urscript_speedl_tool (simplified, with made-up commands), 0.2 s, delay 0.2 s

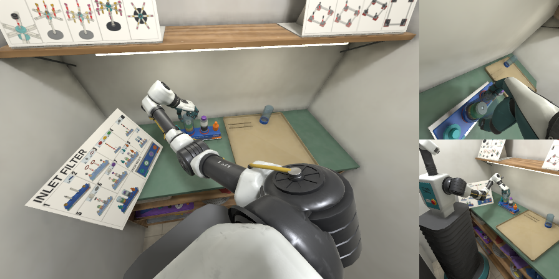R -114 513 571, 0 100 0, 87 0 50, 50, tips 13 13 125, 24 78 125, 6 78 125, -10 43 56, -22 42 51. Base. Head -38 50. Camera 669, 1 77 63, 100 -1 0

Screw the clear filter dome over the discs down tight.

speedl(in_tool([0.000, 0.000, 0.000, 0.00, 0.00, 0.00]), a=5)
rq_move(161)
set_thumb([0.005, 0.005, -0.004])
set_index([0.000, 0.000, 0.000])
set_middle([0.000, 0.000, 0.000])
set_ring([0.000, 0.000, 0.000])
set_little([0.000, 0.000, 0.000])
set_base([0.000, 0.000, 0.00])
set_head([0.00, 0.00])
